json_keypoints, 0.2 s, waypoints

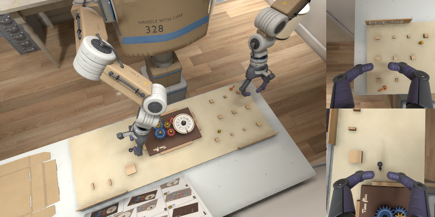R 460 -292 891, 2 -38 -92, -100 -2 -2, 26, tips 0 -21 130, 0 21 131. L 439 269 946, 44 1 -90, 1 -100 0, 30, tips 0 24 130, 0 -23 131. Base. Camera 704 -230 1651, -42 13 -90, 34 94 -2
{"right": {"points": [457.2, -246.3, 1001.9, 482.8, -291.9, 891.5, 437.1, -292.8, 890.8], "thumb": [0.0, -21.3, 129.8], "index": [0.0, 21.0, 130.6]}, "left": {"points": [386.3, 268.1, 1054.2, 439.2, 243.8, 946.3, 438.6, 293.9, 946.4], "thumb": [0.0, 23.8, 130.4], "index": [0.0, -23.0, 130.8]}, "base": [0.0, 0.0, 0.000]}

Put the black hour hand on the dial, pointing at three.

{"right": {"points": [468.5, -267.7, 981.1, 484.8, -316.3, 870.2, 439.6, -309.5, 870.0], "thumb": [0.0, -21.8, 129.8], "index": [0.0, 21.4, 130.6]}, "left": {"points": [386.2, 267.8, 1054.2, 439.1, 243.5, 946.3, 438.5, 294.0, 946.4], "thumb": [0.0, 23.7, 130.4], "index": [0.0, -23.3, 131.0]}}
